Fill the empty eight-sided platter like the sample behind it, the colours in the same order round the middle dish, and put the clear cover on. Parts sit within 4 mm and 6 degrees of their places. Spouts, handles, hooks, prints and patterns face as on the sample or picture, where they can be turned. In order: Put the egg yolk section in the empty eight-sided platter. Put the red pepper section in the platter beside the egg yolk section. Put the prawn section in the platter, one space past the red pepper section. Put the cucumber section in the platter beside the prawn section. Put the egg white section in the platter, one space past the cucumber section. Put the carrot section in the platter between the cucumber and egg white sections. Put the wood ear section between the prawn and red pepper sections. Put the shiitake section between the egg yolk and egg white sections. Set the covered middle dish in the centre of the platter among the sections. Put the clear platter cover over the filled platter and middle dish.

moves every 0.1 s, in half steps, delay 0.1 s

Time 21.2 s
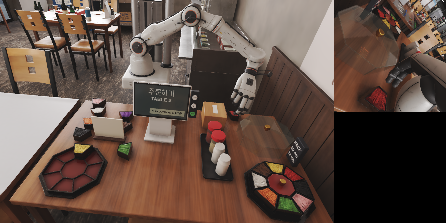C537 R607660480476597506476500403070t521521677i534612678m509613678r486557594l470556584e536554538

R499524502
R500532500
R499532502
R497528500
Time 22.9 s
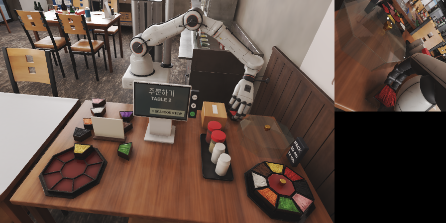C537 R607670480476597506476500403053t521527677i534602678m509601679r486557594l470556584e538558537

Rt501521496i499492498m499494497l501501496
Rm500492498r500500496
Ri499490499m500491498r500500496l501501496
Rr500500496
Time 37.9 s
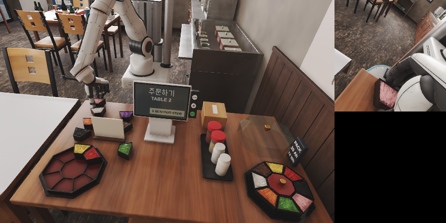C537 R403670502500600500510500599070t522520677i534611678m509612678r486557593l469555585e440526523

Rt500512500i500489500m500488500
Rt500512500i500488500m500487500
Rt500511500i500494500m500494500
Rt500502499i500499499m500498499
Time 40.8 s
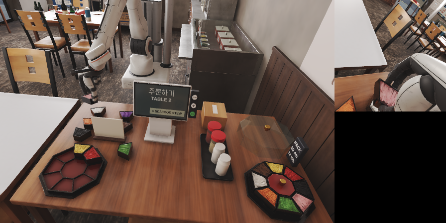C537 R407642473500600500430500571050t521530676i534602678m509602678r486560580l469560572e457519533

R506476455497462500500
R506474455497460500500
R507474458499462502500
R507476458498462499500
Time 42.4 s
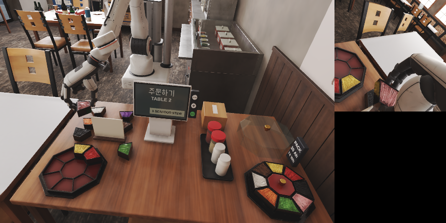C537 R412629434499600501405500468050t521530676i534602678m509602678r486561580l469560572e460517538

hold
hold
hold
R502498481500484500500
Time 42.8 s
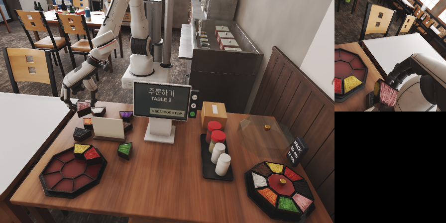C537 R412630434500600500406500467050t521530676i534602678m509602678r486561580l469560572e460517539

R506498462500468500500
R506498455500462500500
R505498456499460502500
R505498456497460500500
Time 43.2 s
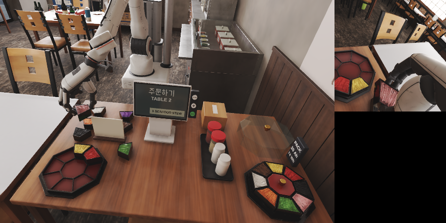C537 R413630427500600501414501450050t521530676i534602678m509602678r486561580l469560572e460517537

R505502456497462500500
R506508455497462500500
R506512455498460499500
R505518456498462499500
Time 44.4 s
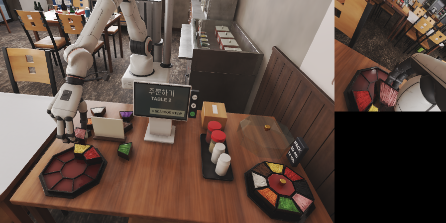C537 R417640399499600501481501402050t521530676i534602678m509602678r486561580l469560572e449527517

R508522456497462498500
R506522455498462499500
R508522453498460499500
R508522456500462497500
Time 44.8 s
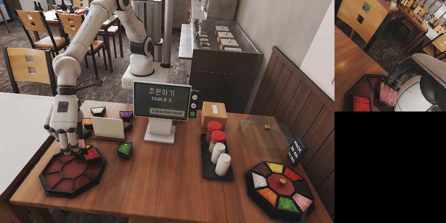C537 R418645389499600501510501400050t521530676i534602678m509602678r486561580l469560572e444535507

R508522456500462497500
R508522456497462498500
R508524456497460498500
R507530458498462499500
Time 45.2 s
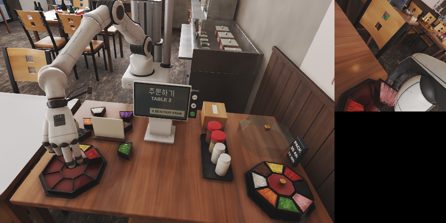C537 R420650379500600501538501408050t521530676i534602678m509602678r486561580l469560572e439548496

R507538460498466499500
R507540468498472499500
R503532482498484499500
R500516493498492499500
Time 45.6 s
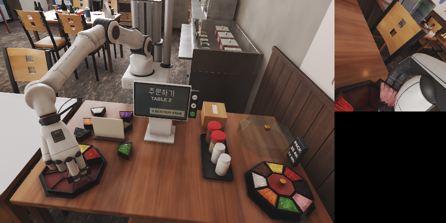C537 R421659369500600501562501422050t521530676i534602678m509602678r486561580l469560572e434569484

R501504498498498499500
hold
hold
hold
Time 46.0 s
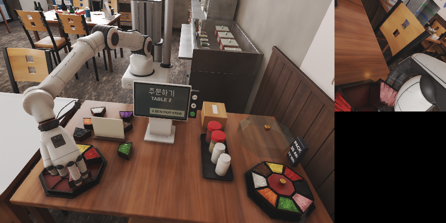C537 R421661369500600500563500423050t521530676i534602678m509602678r486561580l469560572e434570483

R502502501
R504508501
R506516502500498500500
R506520502
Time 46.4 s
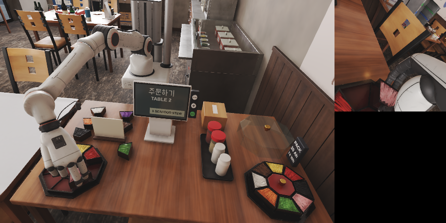C537 R422663369500600500564500423050t521530676i534602678m509602678r486561580l469560572e434571483

R504522501
R502518501
R500512503
R500506503
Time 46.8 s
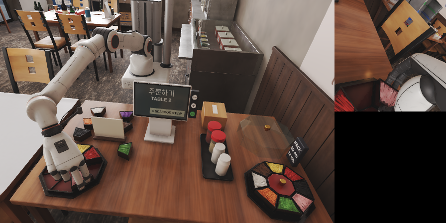C537 R422667369500600500564500423050t521530676i534602678m509602678r486561580l469560572e434573482

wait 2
Rt501514498i499492499m500492498
R502496501t500505500i500497500m500497500
R502494501t500499500i500501500m500501500
R500490503t500499500i500502500
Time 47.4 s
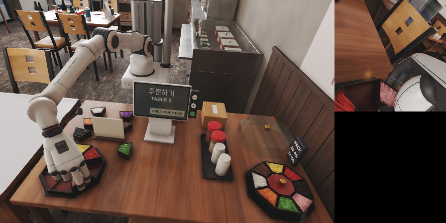C537 R422667369500600500564500423052t521529677i534602678m509602678r486561580l469560572e434573482

R500482503t500499500i500502500m500502500
R500474503500498500500t500498500i500502500m500502500
R507464510500494500500t500495500i500505500m500507500r500499502l500499502
R517456520500488500500t500490500i500511500m500512500r500496504
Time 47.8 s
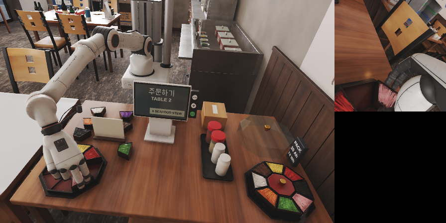C537 R422664369500600500565500424056t521527677i534605678m509605678r486560580l469560572e434571483

R536464539500478500500t500487500i500514500m500514500r500498508l501497507
R552484554500470500500i500511500r500499506l501499504
R562496564503464500500r500500504l501498507
R562498567503462500500r500500503l501499506
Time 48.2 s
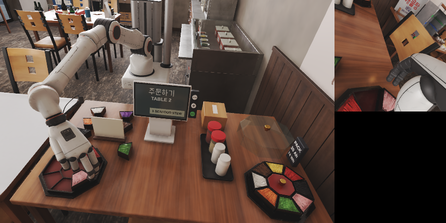C537 R431658378500600499577500437084t521514677i534619678m509619678r486558587l469557578e437560487

R561498568503462500500r500500503
R563498570503460500500r500500503
R563500570503460500500r500500503l501500501
R561504568504462498500r500500503
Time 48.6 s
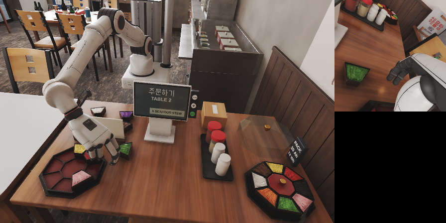C537 R444658392499600499592500462086t521513677i534620678m509620678r486558591l470556584e442552491

R561506568504462498500l500500501
R556506562503466500500
R542504547503474500500
R527504530504482498500
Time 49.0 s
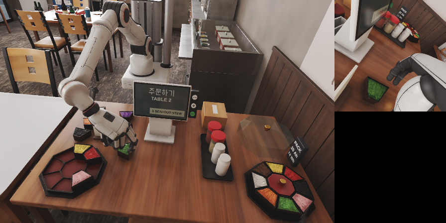C537 R455659404499600499599501484086t521513677i534620678m509620678r486558593l470556585e446547493

R512504514
R504502505
hold
hold
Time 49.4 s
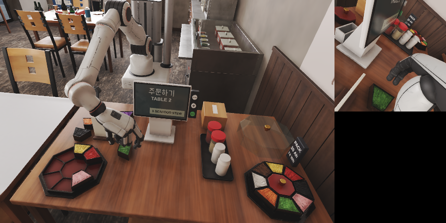C537 R459660408500600500600500492086t521513677i534620678m509620678r486558593l469556585e448547493

R499504502t500503500i500497500m500497500
R499512502t500505500i500495500m500495500
R499522502i500495500m500495500
R500530503t500504500i500495500m500495500
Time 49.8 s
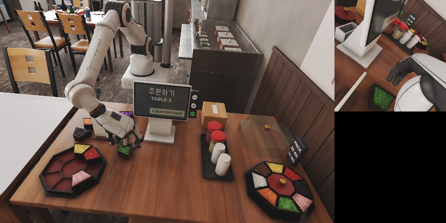C537 R459663408500600501600500492077t521517677i534615678m509616678r486558593l469556585e448548492

R500532503t500504500i500495500m500495500
R500528503t500504500i500495500m500494500
R499520502t500504500i500495500m500494500
R499512502t500504500i500495500m500494500
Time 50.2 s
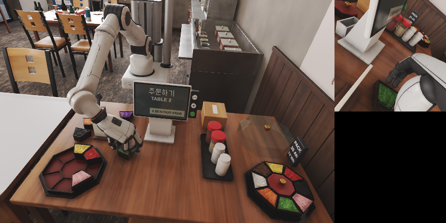C537 R459669408500600501600500492067t521521677i534610678m509609678r486558593l469556585e447551490

Rt500504500i500495500m500494500
Rt500504500i500495500m500494500
R502498501t500504500i500495500m500494500
Rt500505500i500495500m500494500
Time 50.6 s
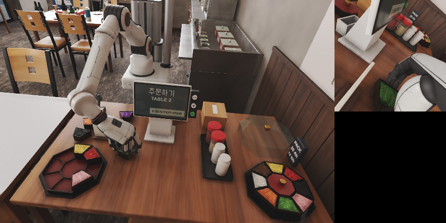C537 R459670408500600500600500492055t521525677i534603678m509602678r486558593l469556585e447551490

Rt500500499i500495500m500498500
Ri500495500m500500499
R499496502t500505500i500499500m500497499
R499488502t501514499i500497499m500493498r500500497l501500497
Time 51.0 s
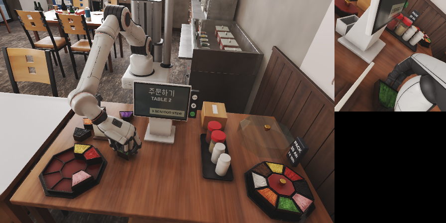C537 R459670408500600501600500492054t521524676i534599678m509600678r486558593l469556585e447551490

R496476499500502500500t502521497i499494498m500490497r500500496l501501496
R487460490500510500500t501521496i499492498m500490497r500500496
R476446482500520500500i499490498m500489497r500500496l501501496
R466442472500530500500r500500496
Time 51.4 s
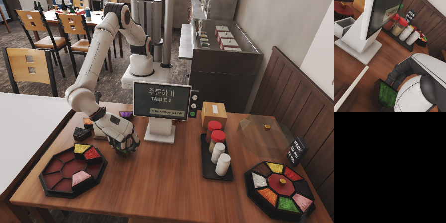C537 R457664407500600501599500487050t522528677i534600678m509600678r486558589l470557581e447549491

R458450466500536500500r500501496l501501497
R453460462497538500500r500501496l500501497
R455472464497538500500
R456486465500538500500r499501496l500501497
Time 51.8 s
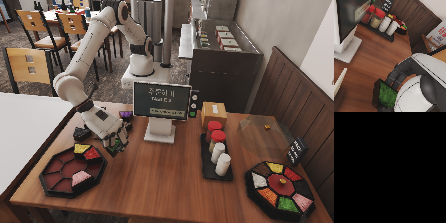C537 R447654398500600501591500458050t522528677i534600678m509599678r486558584l470558576e444546495

R456494462500538500500
R455498464499538502500r499501497l500501497
R454498465497540500500
R455498464496540502500m499488496r500502498
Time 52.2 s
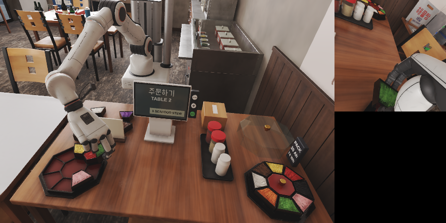C537 R437653390501600502574500433050t522528677i534600678m509599678r486559580l469559573e441547495

R455498464498538503500
R456498462499538502500
R455498464497540500500
R455498464496540502500
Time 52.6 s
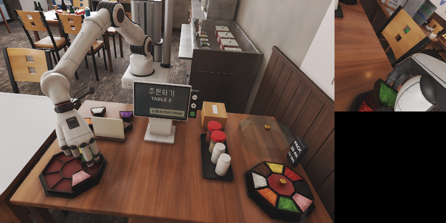C537 R427653381501600502551501414050t522527677i534599678m509599678r486560580l469559573e439549494

R455498464498538503500
R456500462499538502500
R456498462498538503500
R456498462498538503500
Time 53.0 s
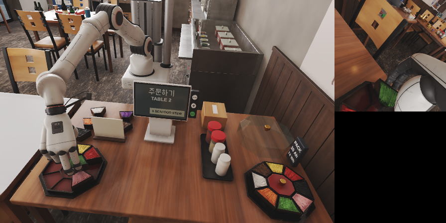C537 R418653374502600502528501404050t522527677i534599678m509599678r486560580l469559573e438551493

R458498463498538503500
R461502466499536502500
R466504469499532502500
R477506478498522503500
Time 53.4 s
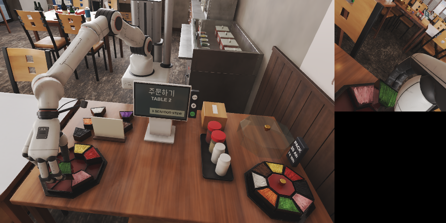C537 R408654365502600502497502400050t522527677i534599678m509599678r486560580l469559573e437557489

R490508490498510503500
R497504498
hold
R500498503499500502500
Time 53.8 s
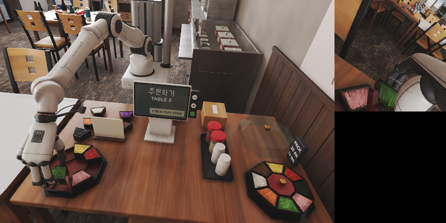C537 R407655364502600501493501400050t522527677i534599678m509599678r486560580l469559573e438558488

hold
hold
R502504501
R502510501
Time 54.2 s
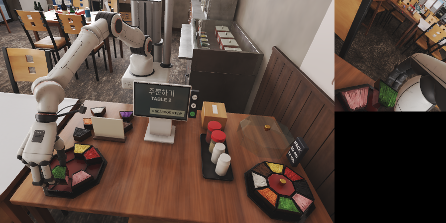C537 R407655364501600500493500400050t522527677i534599678m509599678r486560580l469559573e438558488

R502524501
R502534501
R500540503
R500538503
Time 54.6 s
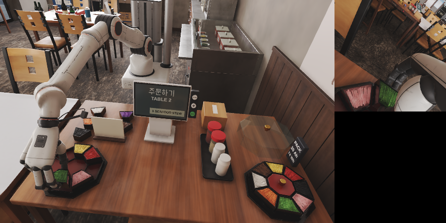C537 R407662363501600501493501400050t522527677i534599678m509599678r486560580l469559573e437561487

R500530503
R502520501
R500512503
R500508503
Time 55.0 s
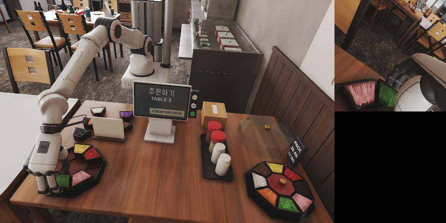C537 R407667364501600501493501400050t522527677i534599678m509599678r486560580l469559573e437563486

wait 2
Rt500510499i499496500m500494499
R499498502t499500500i500500501m500499500
R499496502t500499500i500501500m500501500
R500492503t500499500i500502500m500502500
R500484503t500499500i500502499m500502500
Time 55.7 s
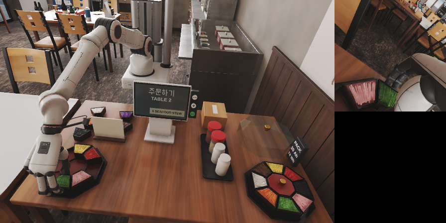C537 R407668364501600500493501400053t521525677i534600679m509600678r486560580l469559573e437563486

R500472503t500498500i500503500m500503500
R501458508500504500500t500492500i500510500m500511500r500500504l501498503
R501450516500510500500t500494500r500498505l501497505
R503454530500522500500t500497500r500497510l501497508
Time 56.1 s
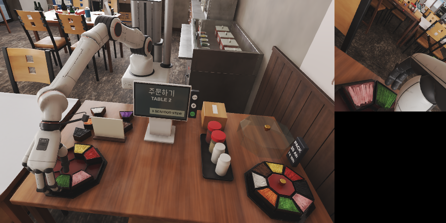C537 R407663364501600500492500400061t521522677i534605678m509605678r486560580l469559573e437560487

R502466544500530500500t500501500
R504474551500534500500t500502500r500500505l500499505
R504476551502534501500r500500503
R504478551503536500500r500500503l501500503
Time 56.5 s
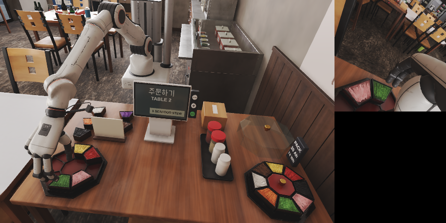C537 R407655374501600499468500405070t521520677i534611678m509612678r486558590l469555582e443545496

R503478552503536500500l501500502
R504480555502536501500r500500502
R504480555502538501500
R502478557504538501500
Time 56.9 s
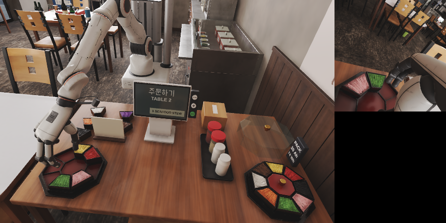C537 R408650385502600498443500418070t521521677i534611678m509612678r486558593l470555584e448536504

R502478557504538501500
R504478555502538501500
R502480557502538501500
R501480556504540501500
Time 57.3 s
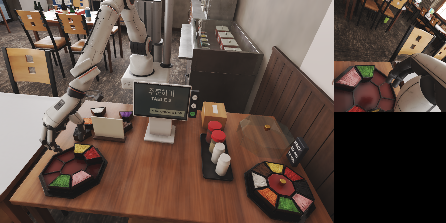C537 R408646396501600498424500435070t521521677i534611678m509612678r486558593l470555584e451532509

R501480556504540501500
R502480557503538500500
R502478557503538500500
R502478557503538500500
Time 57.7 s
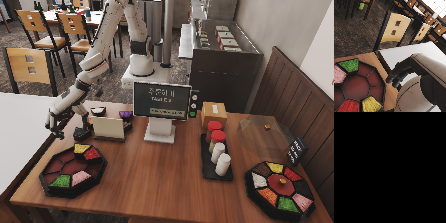C537 R408642409501600498407500463070t521521677i534611678m509612678r486558594l470555584e456526516

R502480554503538500500
R502482557503538500500
R501482556504538501500
R501484556504538501500
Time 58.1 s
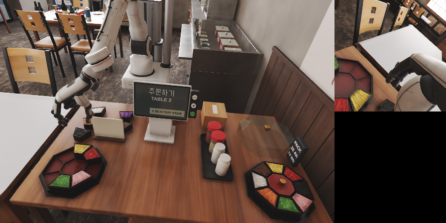C537 R408638419500600498401500487070t521521677i534611678m509612678r486558594l470555584e457525519

R502488557504540498500
R502494557504540498500
R501498556503538500500
R501500556503538500500
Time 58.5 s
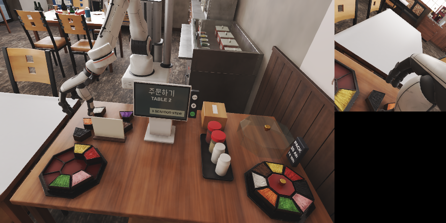C537 R409635431500600499401500517070t521521677i534611678m509612678r486558594l470555584e458523521

R501500556503538500500
R501500558503540500500
R501502558501540498500
R502512557501538498500
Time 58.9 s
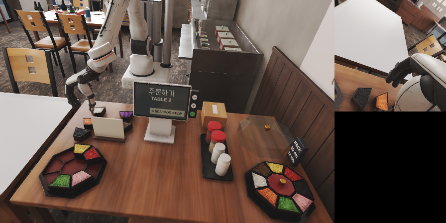C537 R409635445500600499412500547070t521521677i534611678m509612678r486558594l470555584e458522524

R502522557503538500500
R502532557503540500500
R501540556501540498500
R501546556501538498500
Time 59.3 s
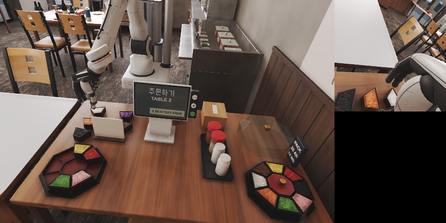C537 R410641457499600499429500571070t521521677i534611678m509612678r486558594l470555584e456523523

R500546557503538500500
R500544557503538500500
R501544556501538498500
R502544554501536498500
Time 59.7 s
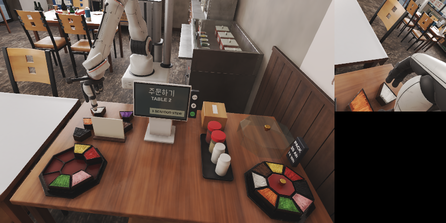C537 R410650467499600500450500586070t521521677i534611678m509612678r486558594l470555584e454524521

R502540551501534498500
R500530540500528500500
R501520528500518500500
R501510516501508498500
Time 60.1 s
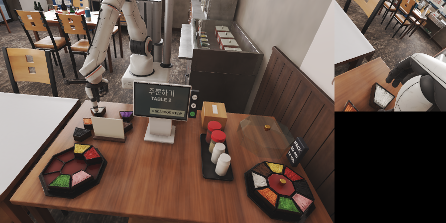C537 R410659478499600500474500597070t521521677i534611678m509612678r486558594l470555584e450526519

hold
hold
R500504500500500500500
R500512500
